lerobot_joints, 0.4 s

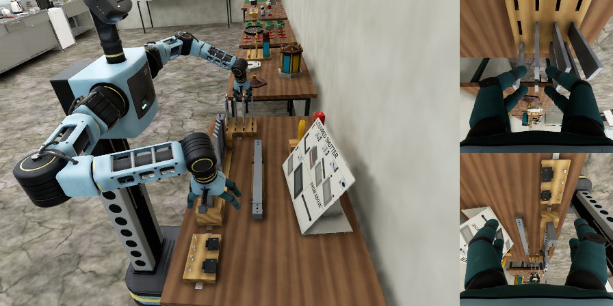R joints 122 90 -122 110 -73 84 20, 398 -363 340, 0 31 -95, -100 1 0, 112, tips 19 -66 131, 19 66 131, -19 66 131, -19 -66 131. L joints 92 78 -115 92 63 -75 22, 432 558 222, 0 44 -90, -100 1 0, 27, tips 18 21 131, 19 -22 131, -19 -22 131, -19 21 131. Torso joints 801. Base. Camera 528 -900 892, -11 80 -59, 99 8 -8
{"right_j1.pos": 122.2, "right_j2.pos": 89.7, "right_j3.pos": -122.1, "right_j4.pos": 109.9, "right_j5.pos": -72.8, "right_j6.pos": 83.6, "right_j7.pos": 19.9, "right_grip.pos": 100, "right_thumb_x.pos": 18.6, "right_thumb_y.pos": -65.9, "right_thumb_z.pos": 131.1, "right_index_x.pos": 18.6, "right_index_y.pos": 65.7, "right_index_z.pos": 131.2, "right_middle_x.pos": -18.6, "right_middle_y.pos": 65.7, "right_middle_z.pos": 131.2, "right_ring_x.pos": -18.6, "right_ring_y.pos": -65.7, "right_ring_z.pos": 131.2, "left_j1.pos": 91.6, "left_j2.pos": 78.4, "left_j3.pos": -114.6, "left_j4.pos": 92.1, "left_j5.pos": 63.1, "left_j6.pos": -74.8, "left_j7.pos": 22.0, "left_grip.pos": 24, "left_thumb_x.pos": 18.5, "left_thumb_y.pos": 21.3, "left_thumb_z.pos": 131.3, "left_index_x.pos": 18.6, "left_index_y.pos": -22.2, "left_index_z.pos": 131.3, "left_middle_x.pos": -18.6, "left_middle_y.pos": -21.7, "left_middle_z.pos": 130.6, "left_ring_x.pos": -18.6, "left_ring_y.pos": 21.5, "left_ring_z.pos": 130.9, "t1.pos": 801.2, "forward.pos": 0.0, "left.pos": 0.0, "turn_left.pos": 0.0}

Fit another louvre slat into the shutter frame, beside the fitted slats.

{"right_j1.pos": 122.2, "right_j2.pos": 89.7, "right_j3.pos": -122.1, "right_j4.pos": 109.8, "right_j5.pos": -72.8, "right_j6.pos": 83.6, "right_j7.pos": 19.9, "right_grip.pos": 100, "right_thumb_x.pos": 18.6, "right_thumb_y.pos": -65.8, "right_thumb_z.pos": 131.2, "right_index_x.pos": 18.6, "right_index_y.pos": 65.7, "right_index_z.pos": 131.2, "right_middle_x.pos": -18.6, "right_middle_y.pos": 65.7, "right_middle_z.pos": 131.2, "right_ring_x.pos": -18.6, "right_ring_y.pos": -65.7, "right_ring_z.pos": 131.2, "left_j1.pos": 90.5, "left_j2.pos": 77.7, "left_j3.pos": -115.0, "left_j4.pos": 91.2, "left_j5.pos": 63.0, "left_j6.pos": -73.5, "left_j7.pos": 22.6, "left_grip.pos": 15, "left_thumb_x.pos": 18.5, "left_thumb_y.pos": 15.3, "left_thumb_z.pos": 131.3, "left_index_x.pos": 18.6, "left_index_y.pos": -16.2, "left_index_z.pos": 131.3, "left_middle_x.pos": -18.6, "left_middle_y.pos": -17.7, "left_middle_z.pos": 130.6, "left_ring_x.pos": -18.6, "left_ring_y.pos": 16.5, "left_ring_z.pos": 130.9, "t1.pos": 801.2, "forward.pos": -0.1, "left.pos": 0.0, "turn_left.pos": 0.0}
